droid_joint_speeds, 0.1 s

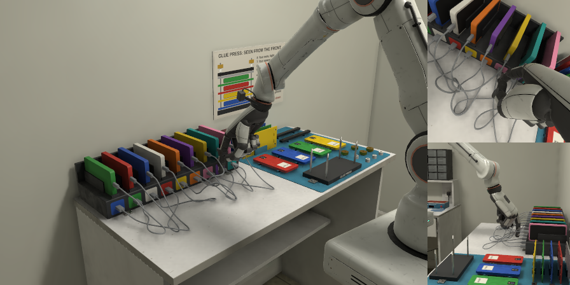R joints 2 26 102 7 43 -31, 627 49 77, -36 12 -92, 93 14 -34, 0, tips 46 111 134, 41 156 172, 7 58 91, -14 53 84, -31 53 78. Torso joints 518. Base. Camera -288 748 572, 79 -51 -34, -55 -84 -2

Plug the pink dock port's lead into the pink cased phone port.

[0.01, 0.04, 0.00, 0.04, -0.05, -0.02, 1.00, 0.000, 0.000, 0.000, 0.000, 0.000, 0.000, 0.000, 0.000, 0.000, 0.000, 0.000, 0.000, 0.000, 0.000, 0.000, 0.000, 0.000, 0.000, 0.00]
